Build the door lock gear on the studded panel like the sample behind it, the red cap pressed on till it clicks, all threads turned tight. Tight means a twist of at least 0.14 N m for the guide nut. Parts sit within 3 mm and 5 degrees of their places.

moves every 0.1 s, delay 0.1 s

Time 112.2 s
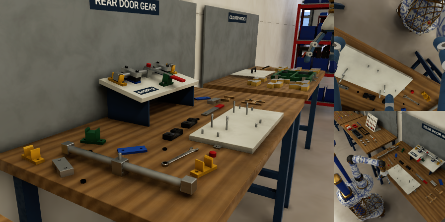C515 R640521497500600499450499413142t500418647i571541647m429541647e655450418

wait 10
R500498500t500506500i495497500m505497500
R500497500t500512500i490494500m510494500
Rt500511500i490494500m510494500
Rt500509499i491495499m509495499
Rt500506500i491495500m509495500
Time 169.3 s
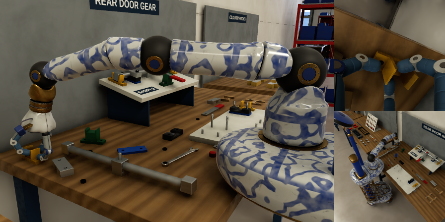C515 R401588446478598504423480561029t500477633i519511632m481511632e493513427

Rt500503500i498499501m502499501
Rt500506500i496497501m504498501
Ri496497500m504498500
Rt500504500i495497500m505497500
Rt500504500i495497500m505497500
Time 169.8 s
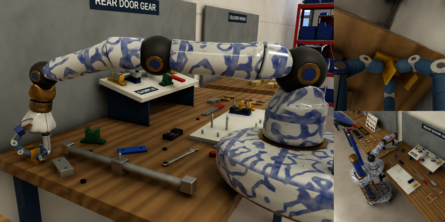C515 R401588446478597504423480561020t500483633i516509633m485509633e493513427

Ri500500499m505497500
Rt500504499m505497499
Rt500504500m501499500
Rt500502500
Rt500503497i493496496m507496495
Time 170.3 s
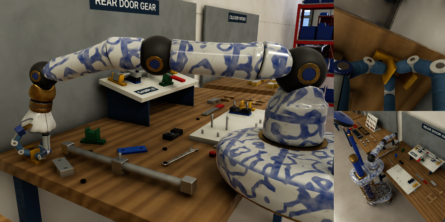C515 R401588446478597504423480561013t500487633i515509632m489507633e493513426

Rt500508493i487492491m513492489
Rt500512491i483490488m517489485
Ri488492490
Rt500513492i489492492m512490489
Ri489492491
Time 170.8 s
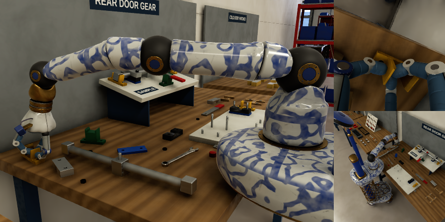C515 R401588446478598504423481561004t500488632i508507629m495506630e493513427

hold
hold
hold
R501492500
R504481500
R510467500
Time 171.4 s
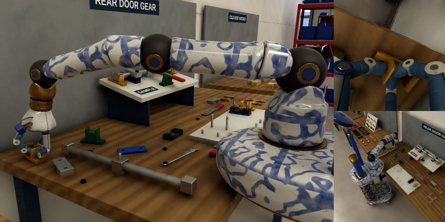C515 R403583446478598504423481561004t500488632i508506629m495506630e494509426

R517459502e511449486
R531466508
R544480515
R552491518500499499500
R554497520
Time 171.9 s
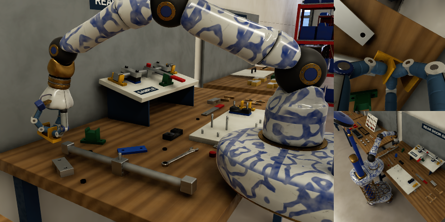C515 R423572452478597503422480560004t500488632i508506629m495506630e504479421

R553500520500499499500
R553501520
R553501520500499499500
R553501521
R553500521500499499500
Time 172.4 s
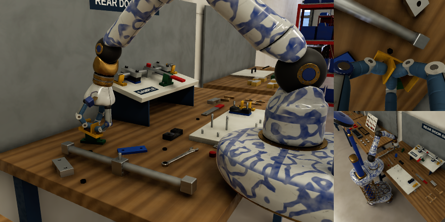C515 R452573463477597502421480558004t500488632i508506629m495506630e518461427

R553500521
R553501521e524482513
R553501521500499499500e524484514
R553501520e525486516
R553501521e526488516
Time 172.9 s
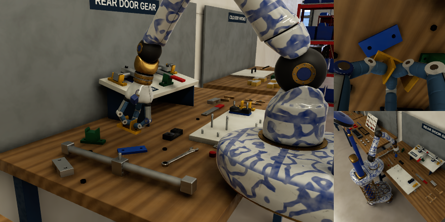C515 R477573472478597502420480557004t500488632i508506629m496506630e532451435

R553501521500499499500e526489516
R553500520e525491515
R553500520e525492514
R552501520499499499500e524494514
R552501521e524496514
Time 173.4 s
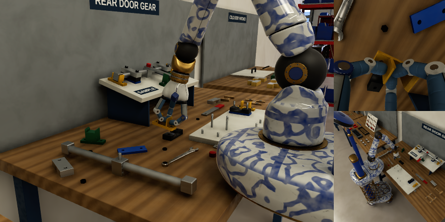C515 R509574483478597501419481556004t500488632i508506629m496506630e546446443

R553501520500499500500e523496513
R553501520500499500500e522497512
R553501520500499499500
R552502520
R548503518500499499500
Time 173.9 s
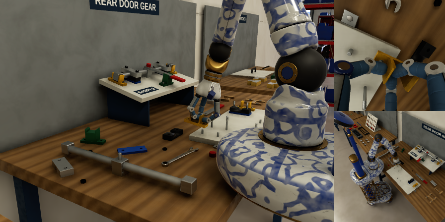C515 R534575493477597500418481555004t500488632i508506629m496506630e559445450

R535507514
R520509508
R508506503
hold
R500499500
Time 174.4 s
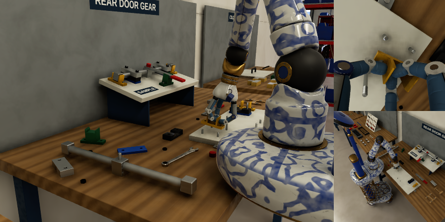C515 R545578497478598500418481554004t500488632i508506629m496506630e562447455

hold
R499499499
R495500490497500497500
R491500481495499494500
R490502480495499494500
R493504485496499495500
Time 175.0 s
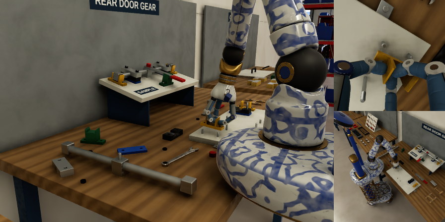C515 R542578491483599495417489554004t500488632i508506629m496506630e557447453

R497506492
R499507498499500499500
R500509500
R500509500
R500505500
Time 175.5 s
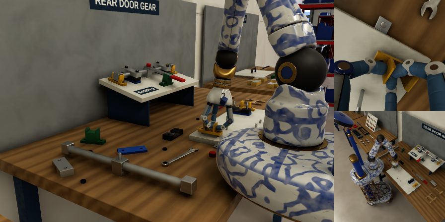C515 R541583488487599492416494554004t500488632i508506629m496506630e554449456

hold
hold
hold
R500500500t500506496i494496496m506494495
Rt500501500i499500500m501500500
Rt500499500i501500500m499500500
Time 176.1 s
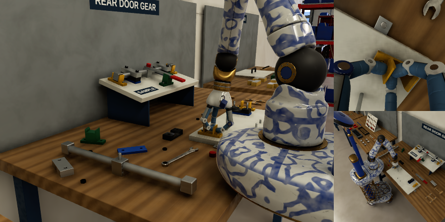C515 R541584488487599492416493554004t500488633i508506630m496506630e554449456

Rt500498500i502501500m498501500
Rt500497499m498501499
Rt500497500i502501500m498501500
Rt500492500i508504501m489505501
Rt500488500i514507502m484506502
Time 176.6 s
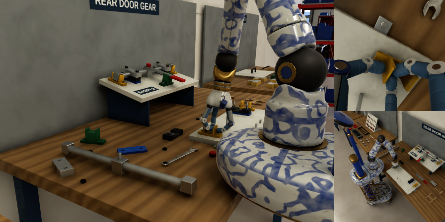C515 R541584488487599492416493554014t500483632i512509630m491509631e554449456

Rt500481501i518508505m482508502
Rt500480506i516508508m484507506
Rt500489505i509505505
Rt500498503i504502502
hold
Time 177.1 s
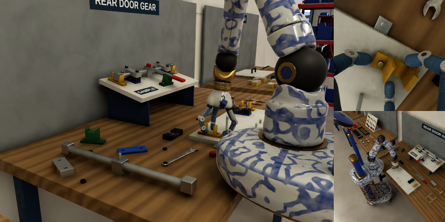C515 R541584488487599492416493554057t500462638i531518638m470518637e554449456

hold
Rt500501500
hold
hold
R500499500
R500491500
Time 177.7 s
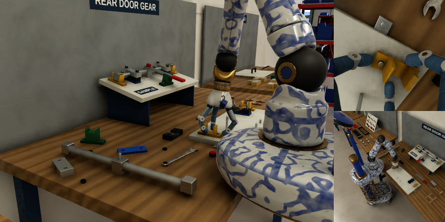C515 R541584488487599492416493554056t500464638i531518638m469518637e554449456

R501477501500499500500
R491470498501495500500
R473474492502489499500
R458485486503484498500
R452498484504482498500
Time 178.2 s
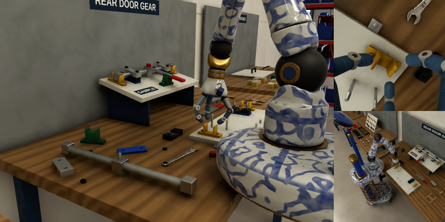C515 R531572486490599493409493541056t500464638i531518638m469518637e554444445

R450505483504481499500
R449508482503481499500
R449507482502482499500
R449507482503482499500
R450507482503481499500
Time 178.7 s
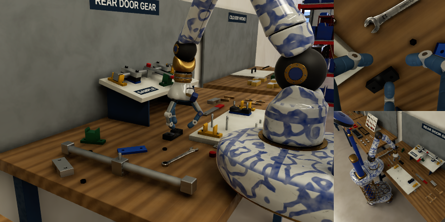C515 R504576477495600497400495507056t500464638i531518638m469518637e540449441

R450507482502481498500
R450508483502481498500e469517490
R451509483502482499500
R461510485502486499500
R476512491501491499500
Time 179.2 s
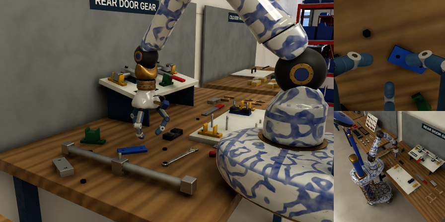C515 R479580468500600500403500474056t500464638i531518638m469518637e524458437

R488510496500495500500
hold
hold
hold
hold
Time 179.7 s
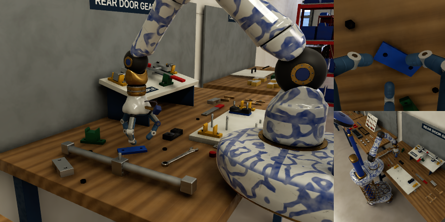C515 R476583467500600500405500470056t500464638i531518638m469518637e522460438

R501508499
R503515499
R502518499501500500500
R501516499
R501513499
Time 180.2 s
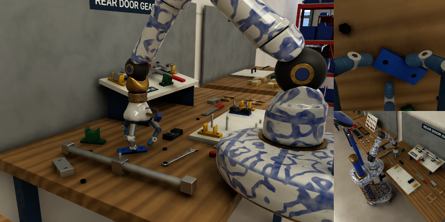C515 R477590467500600500405500470056t500464638i531518638m469518637e519464439

R501510500
R500506501
Rt500499501
Ri501500501
Rt500499502m499500501
Rt500501500i497498497m502499497
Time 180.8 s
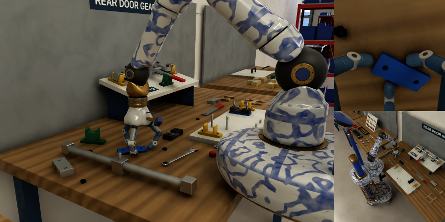C515 R477592467500600500405500470056t500464637i531518637m469518637e518465439

R500505500t500505496i495497496m504498496
R499505500m504498496
R499505500i496498498m504498498
Ri496498499m503498499
R500503500t500501500i501501500m499501500
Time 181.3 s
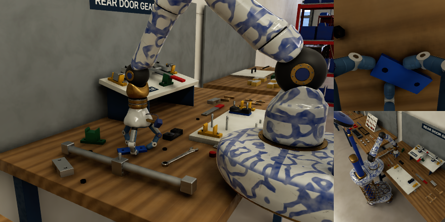C515 R477593467500600501405500470046t500469632i527515632m473515633e517465440

R500504500t500502500
Rt500503501
hold
Rt500499501i499499500m501499500
Rt500501500i496497499m505497499
Rt500502499i493496498m507495497
Rt500503499
Rt500504499i493496498m507496498
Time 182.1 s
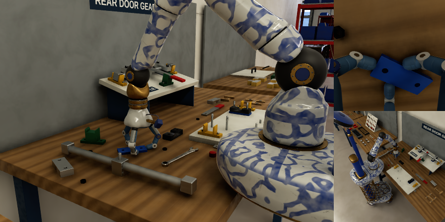C515 R477593467500600501405500470044t500470632i526515631m474515632e517466440

hold
R500501500
R500494500
R501484500
R503468501500501500500i492498498m508498497
R508458505500503500500i492498497
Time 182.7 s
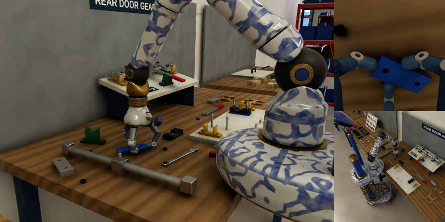C515 R477589467500600500405500470043t500472632i526513632m474514632e521461438

R522465515500508500500
R536477525500512500500
R544487530499514500500
R546493532500515499500
R546495532500516499500
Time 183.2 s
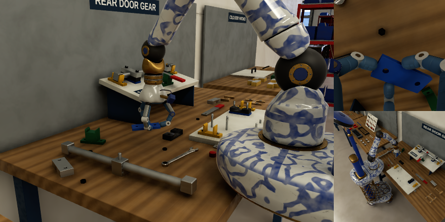C515 R493575477499600500401499489043t500472632i526514632m474514632e535452440

R546495532500516500500i492499497
R547496532500516500500e515495509
R547496532500516499500e513496509
R546495532500516499500i491498496
R547495532501515499500
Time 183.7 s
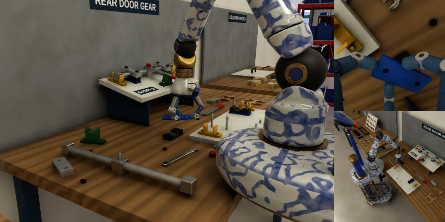C515 R518572494499600500402499519043t500472632i526514632m474514632e544449447

R547496532501515499500
R546496531500516499500
R546496531500516500500
R543498529501514500500
R532503521501510499500t500502500
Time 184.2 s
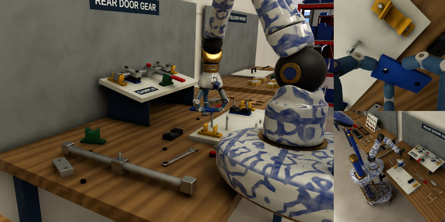C515 R543570511499600500411499546043t500472632i526514632m474514633e551450455

R518507513500506499500
R508506506500503500500
Ri491499496
hold
Rm509498496
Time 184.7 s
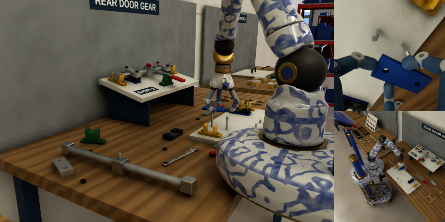C515 R551572516500600501415499553043t500472632i526514632m474514633e552451459

R500500498t500501499
R503500490
R506500481
R508500477501500501500m509499496
R508500477
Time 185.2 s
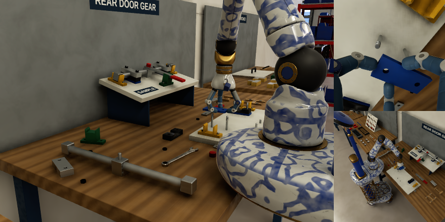C515 R552572510500600501415499553043t500472632i526514632m474514633e554449455

R505503484
R502506492t500501500
R501508497
R501507499
R500504500
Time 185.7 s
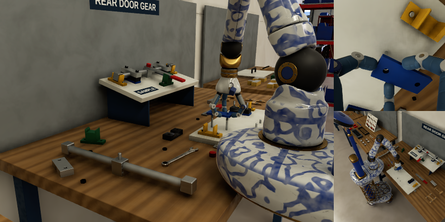C515 R554575504499600502415498553043t500472632i526514632m473515632e555448454

hold
R500500500
hold
R500502500
R500510500
R500519500
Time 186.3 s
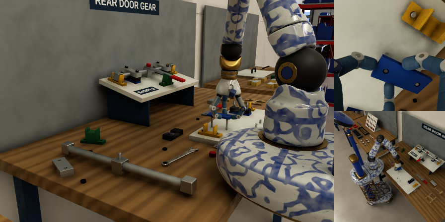C515 R554578505499600502415498553043t500472632i526514632m474515632e555449456

R500523500
R500521500
R500516500
R500510500
R500505500e497503503
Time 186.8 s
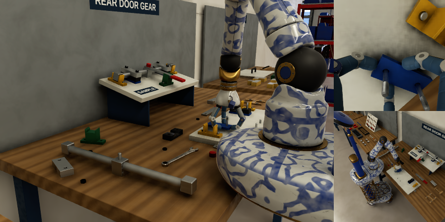C515 R554587505499600501415498553043t500472632i526514632m474515632e553454463

Re497501501
hold
hold
Ri493499498m507499498
Rt500501500i498500499m503500499
R500499500t500499500i501500500m499500500
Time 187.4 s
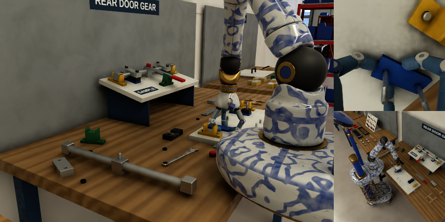C515 R554588505499600502415498553044t500472632i526515632m474515633e553454464

Rt500498500i501501500m499501500
Rt500497500i502501501m498501501
Ri502501502m498501502
Rt500496503i504503505m496502505
Rt500496504i503502504m497502504
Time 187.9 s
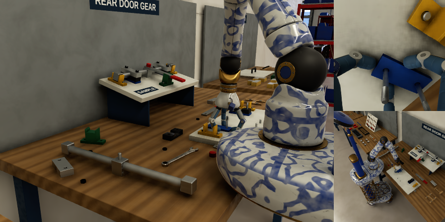C515 R554587505499600502415498553049t500468633i528516634m471516635e553454464

Ri503503504
Ri504503503m498502502
Rt500498501i504503503m498502502
Rt500498500i505504503m498502502
Rt500497500
R500502499i505504503m497502502
R499501499t500499499i505505503
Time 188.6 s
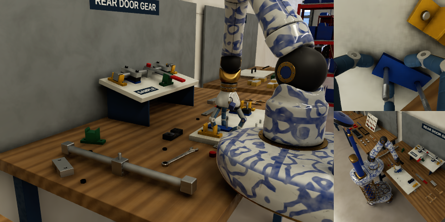C515 R554587505498600502415498553054t500465635i529517636m470517637e553454463

R499500500t500501500i506504503m497502501
R500497500t500500502m497502501
R500483499i505503502m499501500
R499468499500499500500i501501500m501499499
R495457499500494500500i497498499m502499499
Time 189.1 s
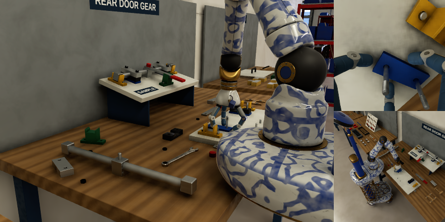C515 R554582505499600502415498553061t500464637i535521639m467519638e554450457

R488455499500487500500i496498498
R476470500500476499500i497498498
R466489500500467498500
R460503500500462499500
R459508499500461499500
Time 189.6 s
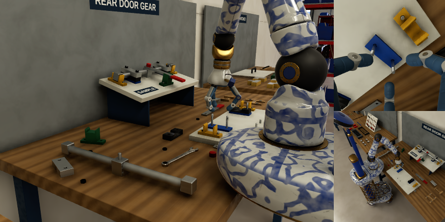C515 R542567504499600502401499515057t500464637i531518637m469518638e554446449

R460509499500462499500
R460509500500462499500
R461509500500461500500
R461510499500462500500e485512510
R462514499500463500500e483514511
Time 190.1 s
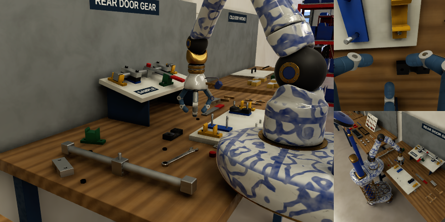C515 R521572504500600501416501445057t500464637i531518637m469518638e546451455

R464518500500466500500e483516514
R476519500500477501500e487515513
R489518500500488501500
R497511500
hold
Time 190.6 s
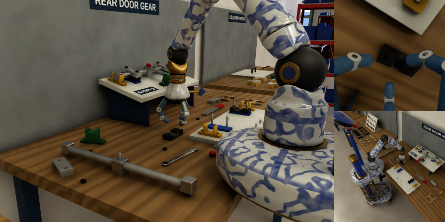C515 R508581504500600500448500415057t500464637i531518637m469518638e540458460

hold
R500499500
R500500500t500501499i499499499m501499498
R500506500t500502500i497498499m503498499
R500513500t500504500i494496498m506496498
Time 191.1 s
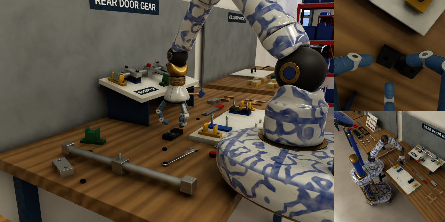C515 R508582504500600500447500415055t500465637i531518636m470518637e540459461

R500516500t500501500i499500500m501500500
R500516500t500501500i498499499m503499499
R500515500t500498499i503502500m497502500
R500513500t500499499i502501500
R500508500
